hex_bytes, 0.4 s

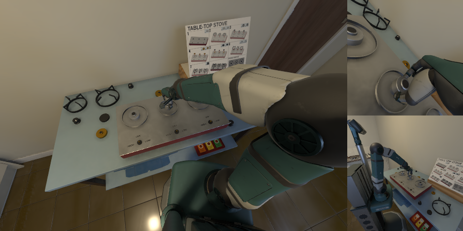R -32 535 423, 0 100 0, -46 0 89, 23, tips 15 21 124, 15 73 125, 6 45 63. Base. Camera 658, 0 84 54, 100 0 0

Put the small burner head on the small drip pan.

7FA80586D7E97C67B6EBD800800800800800800800800800800800800
